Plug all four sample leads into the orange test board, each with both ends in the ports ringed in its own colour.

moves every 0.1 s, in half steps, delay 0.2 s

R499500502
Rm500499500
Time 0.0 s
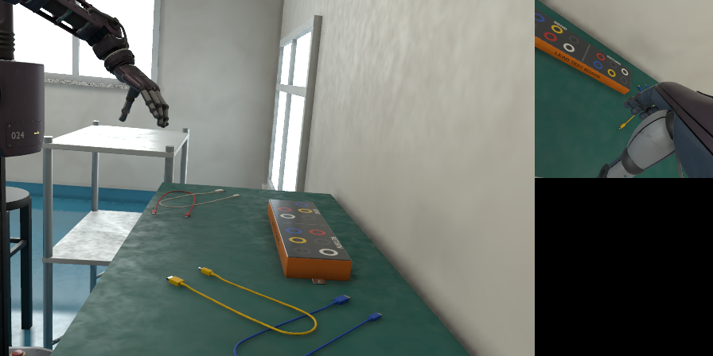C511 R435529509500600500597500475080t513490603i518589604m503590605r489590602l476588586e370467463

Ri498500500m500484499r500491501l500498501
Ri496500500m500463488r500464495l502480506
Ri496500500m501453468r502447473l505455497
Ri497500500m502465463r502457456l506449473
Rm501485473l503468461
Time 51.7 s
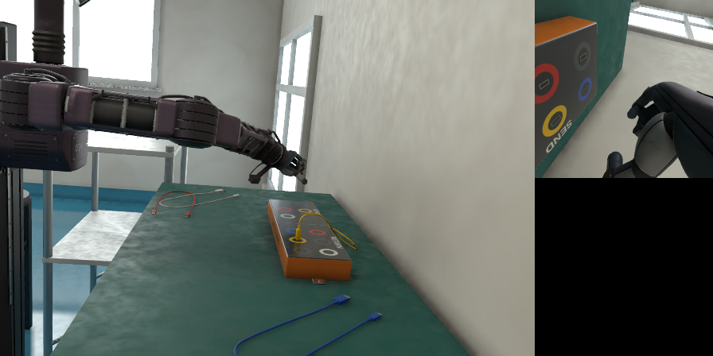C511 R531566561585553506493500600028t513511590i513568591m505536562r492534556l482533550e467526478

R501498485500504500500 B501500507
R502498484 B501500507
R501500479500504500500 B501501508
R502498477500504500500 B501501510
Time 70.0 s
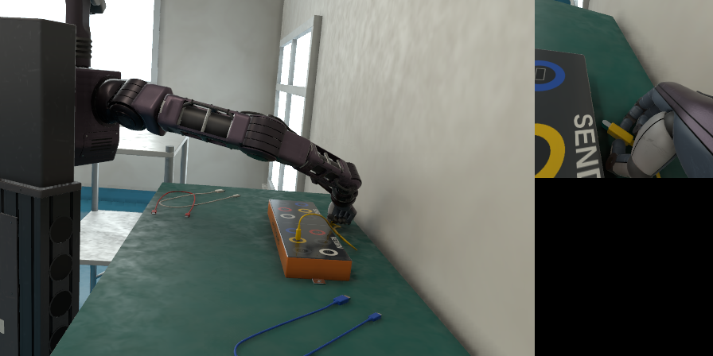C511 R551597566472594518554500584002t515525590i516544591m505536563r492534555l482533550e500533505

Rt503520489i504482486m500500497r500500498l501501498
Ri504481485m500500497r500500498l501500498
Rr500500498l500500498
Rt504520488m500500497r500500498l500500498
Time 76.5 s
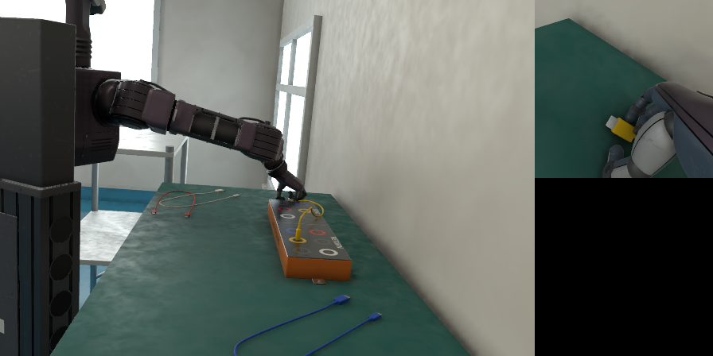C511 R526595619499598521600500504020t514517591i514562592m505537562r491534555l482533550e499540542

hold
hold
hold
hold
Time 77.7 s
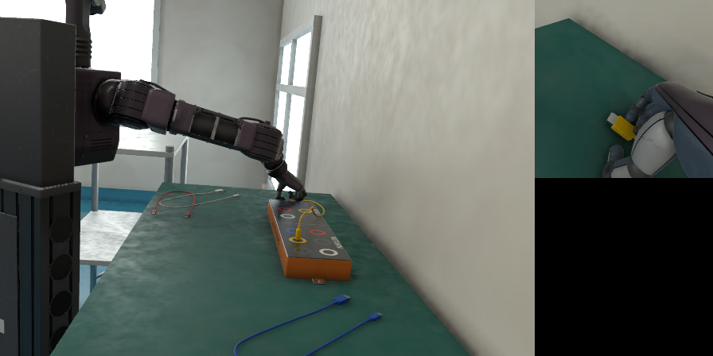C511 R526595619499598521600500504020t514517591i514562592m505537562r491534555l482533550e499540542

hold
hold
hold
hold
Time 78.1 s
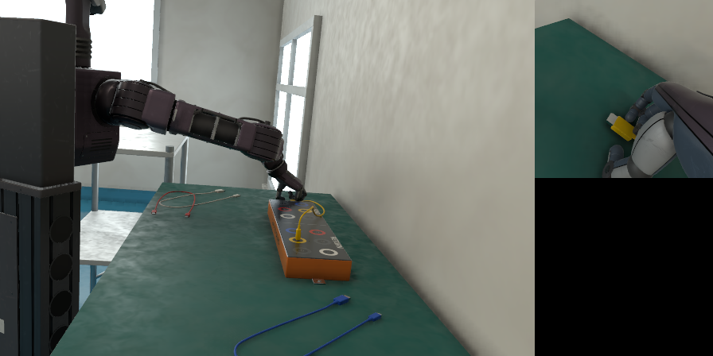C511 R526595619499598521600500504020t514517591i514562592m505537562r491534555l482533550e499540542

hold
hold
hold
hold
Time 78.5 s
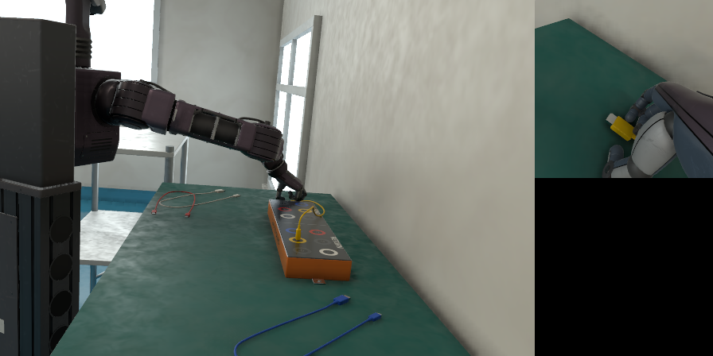C511 R526595619499598521600500504020t514517591i514562592m505537562r491534555l482533550e499540542

R500498500509504499500t500502499i500498499
R504496499520510498500t500508498i501492498m500500498r500500499l501500499
R504498499528512499500t500504499i500496499m500500499r501500500l501500500
R504500499530512500500t501509498i501492498m500500498r500500498l500500498
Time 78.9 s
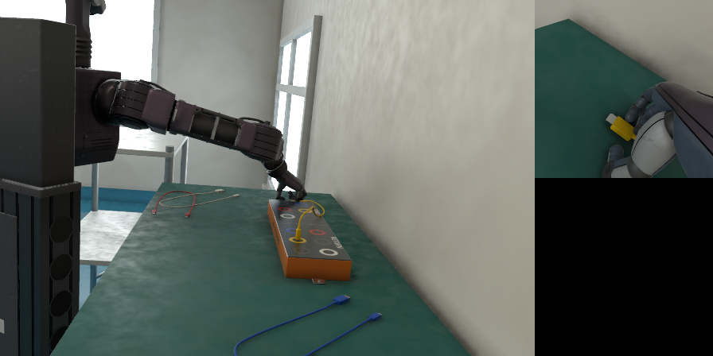C511 R526595619499597523600500503019t514517591i514562591m505537562r491534555l482533550e499540541

R503502497530512500500t500497501i499503501m500500501r500500501l500500501
R503504499529512497500l500500501
R501508498520510497500
R500512500m500500501
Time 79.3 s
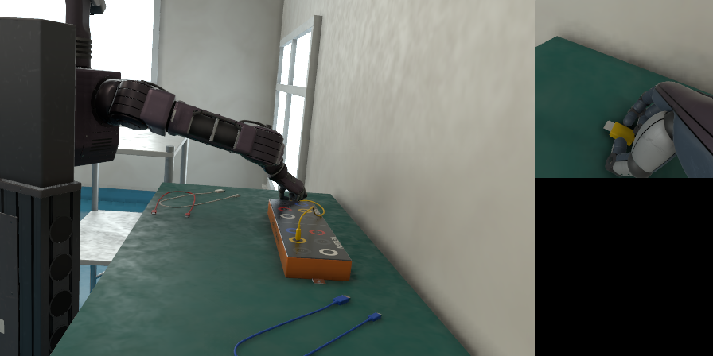C511 R528595620502591541600500495009t514525589i515555590m505537561r492534554l482533549e500542537

R500508500504502499500
hold
hold
hold
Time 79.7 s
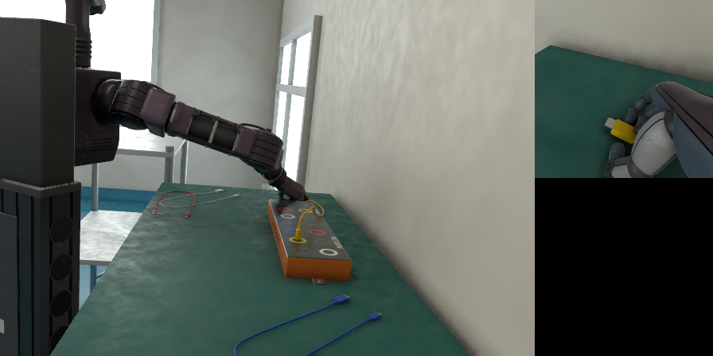C511 R528597620505587550600500490016t514519590i514560591m505537562r492534556l482533550e500543535

Rt500505500i500496500
hold
Ri500496500
Ri500496500
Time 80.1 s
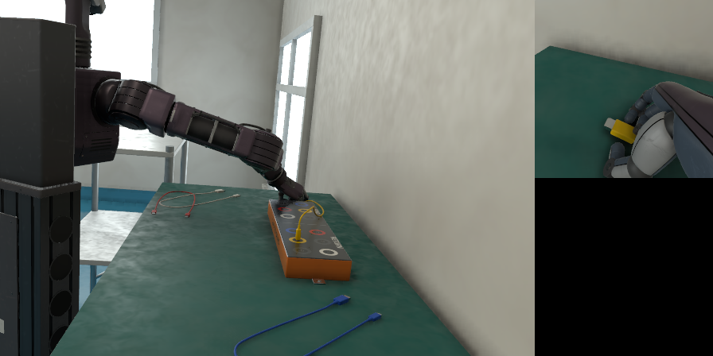C511 R528597620505587550600500490014t514521590i514558591m505537562r492534556l482533550e500543535

Rt500502500i501496500
Rt500498500i501495500
Rt499497500i500495500
Ri500495500
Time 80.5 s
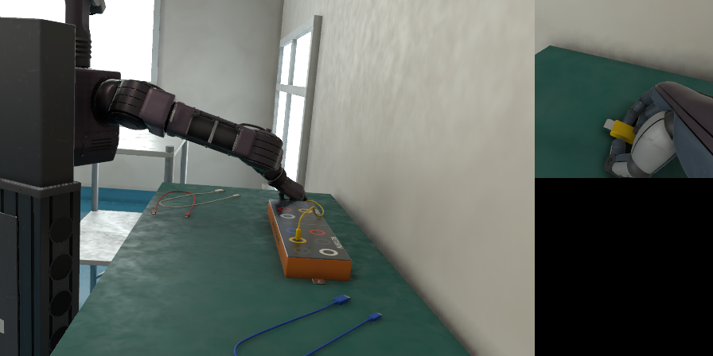C511 R528597620505587550600500490009t515524590i515554591m505537562r492534556l482533550e500543535

Ri500495500
Ri501495500
Rt500505499i501495498r500500499
Rt502518493i503486490m500500498r500500498l500500498
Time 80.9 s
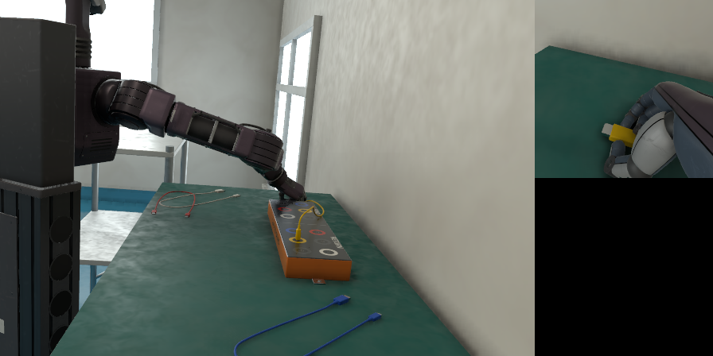C511 R529597620505587550599500490009t514521590i515548592m505537562r492534556l482533550e500543535

Rt503528485i505478480m500500497r500500497
Rt504529482i506476478l501500498
Rt504529481i506476479m500500497r500500498l501500498
Rr500500498
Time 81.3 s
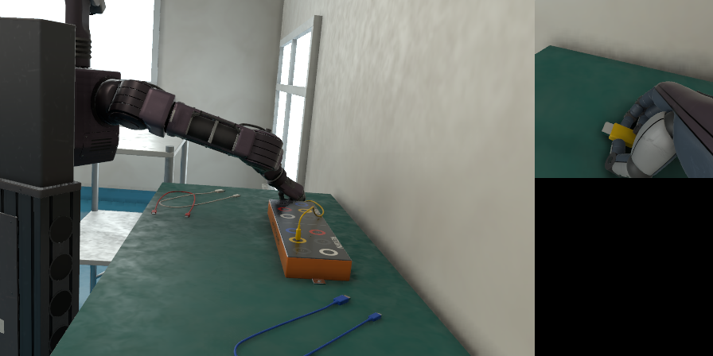C511 R528597620505587550600500490005t515524590i516547590m505537560r492534553l482533548e500543535

Rt504528480i506475479m500500497r500500498l500500498
Rt504528479r500500498l500500498
hold
Rt503528480m500500498r500500498l500500499
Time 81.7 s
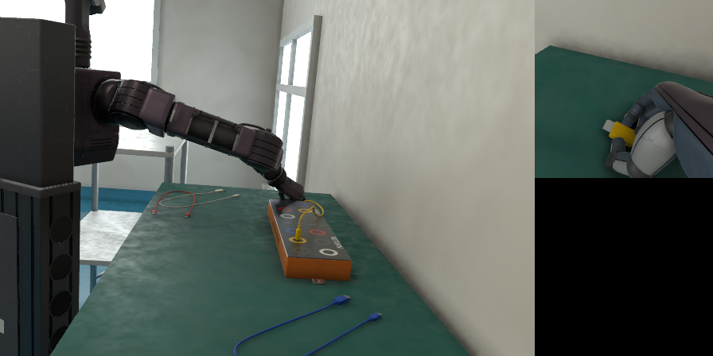C511 R528597620505587550600500490004t515526591i516548591m505537557r492534551l482533546e500543535

R498498499t502522487i505480486m500499500r500501500
Rt500507496i501496497m500500504r500500502l500500502
R498498499t499495499i499509500m500499506r500501504l500499503
Rt498493500i499511500m500500505
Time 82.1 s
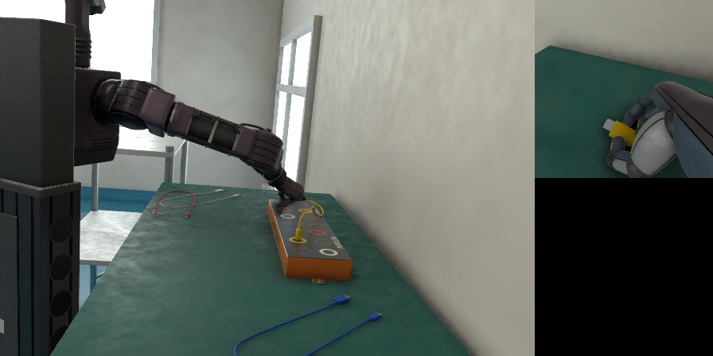C511 R528597620505587550600500490003t516526591i515548591m505536556r492534550l482533545e500543534

Rt498492500i499511500r500500503
Rt499496500i499505500m500501502l500500501
Ri500501500
Ri500499500r500500501l500500501
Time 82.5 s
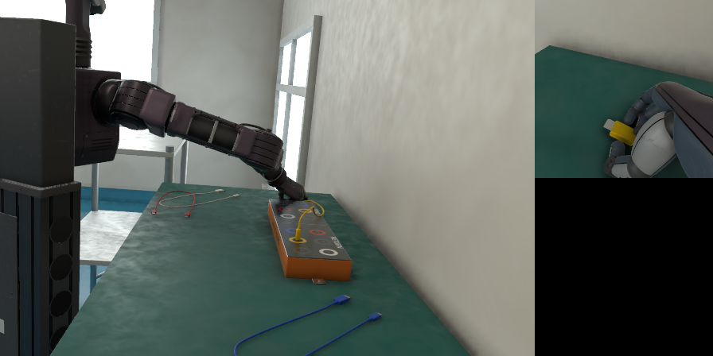C511 R528597620505587550599500490015t514520590i514559591m505536561r492534554l482532548e500543534

Rt500501500l500501502
R498498499t501506499i501495499m500500498r500500499l500501500
R498496499t500503500i500497500m500500499r499500500l501501501
R499494497t501509498i501491497m500500498r500500499l501500499
Rt500502501i500496501m500500501r500500501l500500501
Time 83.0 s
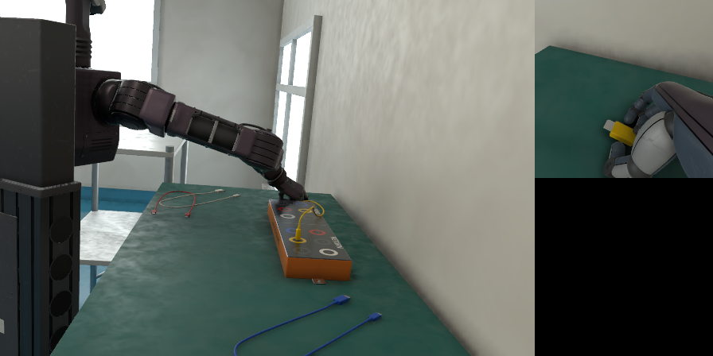C511 R528597620505587550599500490012t514522590i515557591m505537562r492534555l482533549e500543534

Ri500496501
Rt500499500i500498500
Rt502514493i503486492m500500498r500500498l500500498
Rt503525485i505478484l501500498
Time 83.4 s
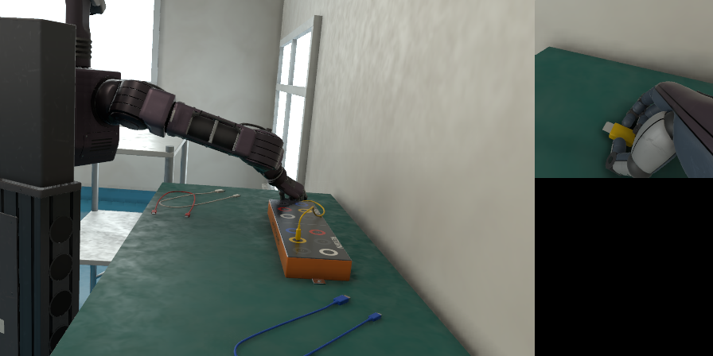C511 R529596619505587550599500490007t514525590i515552591m505537562r492534555l482533550e500543534

Rt504527482i506476481m500500497r500500497
Rm500500497l501501498
Rt504527481i506475480r500500498
Rt504527480m500500497r500500498l500500498
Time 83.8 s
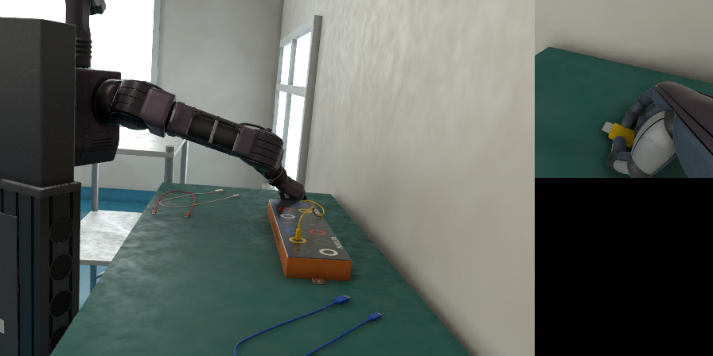C511 R529596619505587550599500490005t515527590i515551591m506537559r492534553l483533548e500543534

Rt504528479i507473479r500500498l500500498
R497496501
R496474499t504528478i507473478m500500498r500500498l500500498
R498446495500498500500e508472488
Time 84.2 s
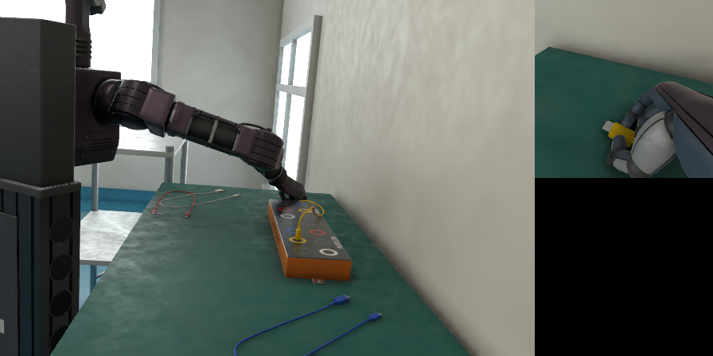C511 R529596619505587549599500490004t515528591i515552592m506537556r492534550l482534545e500543534

R500420487500488500500e513458471
R501410479500476500500i507472477m500501498r500501498l500501499e513450452
R501416473500464500500e509456438
R502428471500460500500
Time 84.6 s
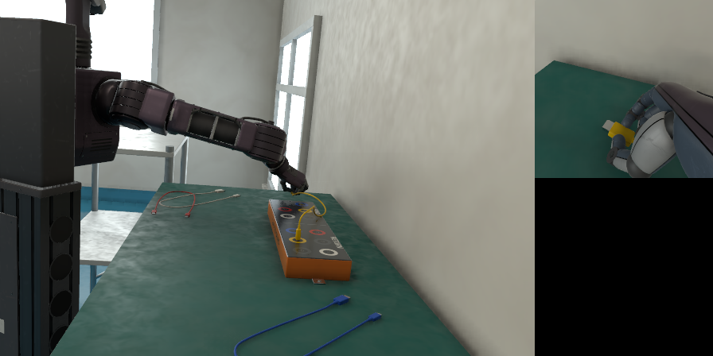C511 R529583617502587550600500497004t516528591i515552592m506537554r492534549l482534544e502536529

R502440471500458500500
R503446469500456500500r499501499l500501499
R503454467500456500500
R504458465500456500500
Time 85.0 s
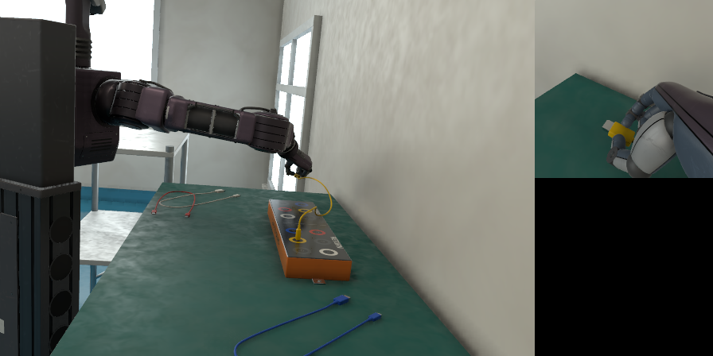C511 R529570611487587548597500526004t516528591i515552592m506538553r492535547l482535543e502529517

R504464465500456500500
R504466465500456500500
R503470463500458500500
R501472462498458499500
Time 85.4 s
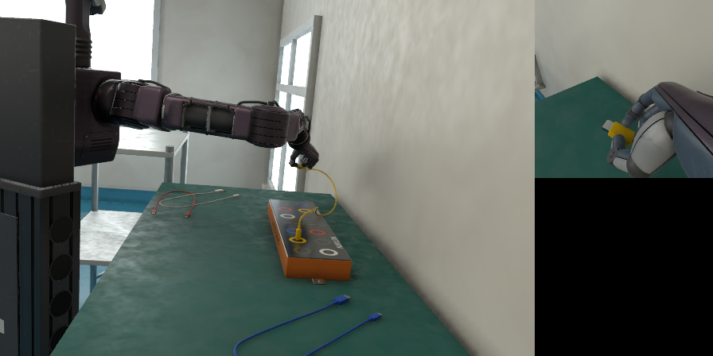C511 R530564605475587543587500550004t516528591i515552592m506538553r491535547l482535542e502526510

R500476464494458494500
R499478466489460488500
R498482470485462484500
R498484470483464481500
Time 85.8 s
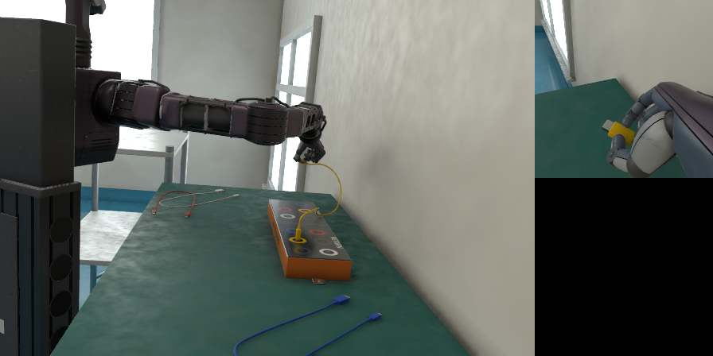C511 R530559597467589533569499572004t516528591i515552592m506538553r491535547l482535542e501524505

R498486470485464478500
R499488468485466476500
R498490470486468474500
R496494469487470472500
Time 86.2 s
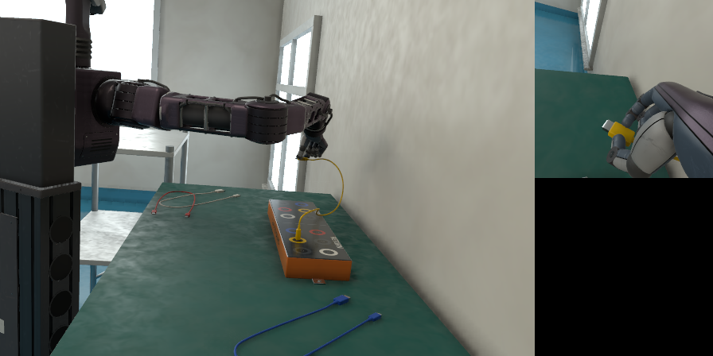C511 R530556591473595516550500587004t516528591i515552592m506538553r491535547l482535542e500523505

R496496469487472472500
R496496469489472471500
R496498471490472469500
R496500471492474468500
